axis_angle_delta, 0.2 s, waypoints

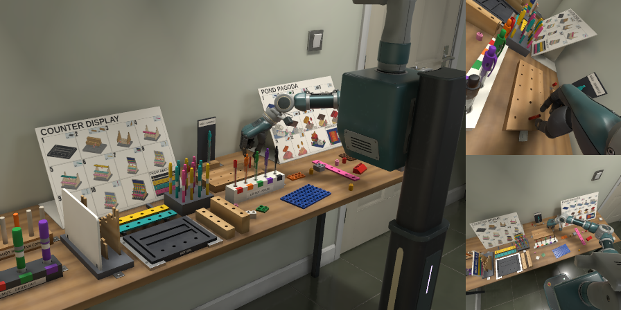R 618 -58 78, 11 0 -99, 41 91 5, 7, tips 15 31 124, 15 62 125, 7 44 74, -10 41 65, -21 39 59. Base. Camera -709 1152 785, 71 -60 -37, -64 -77 4

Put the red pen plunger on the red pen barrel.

position: 0.0 0.0 -1.0; rotation: 0.02 -0.99 -0.11 0.1; gripper: 0.7; thumb: 0.0 0.1 0.0; index: 0.0 0.0 0.0; middle: 0.0 0.0 -0.1; ring: 0.0 0.0 0.0; little: 0.0 0.0 -0.1
base: 0.0 0.0 0.0
